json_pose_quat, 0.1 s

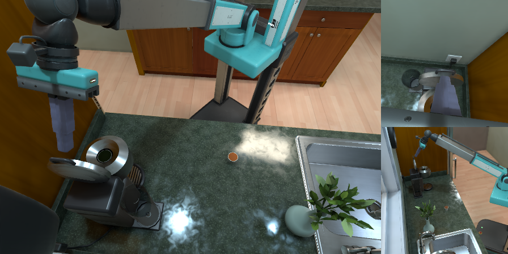R 970 207 450, 49 23 -84, 54 -83 9, 0. Camera 932 553 833, -39 -40 -83, -70 71 -2
{"arm": {"position": [0.970, 0.207, 0.450], "rotation": [0.036, -0.916, -0.286, -0.281], "gripper": 0.000}}

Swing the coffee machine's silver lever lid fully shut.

{"arm": {"position": [0.999, 0.228, 0.462], "rotation": [0.039, -0.900, -0.273, -0.338]}}
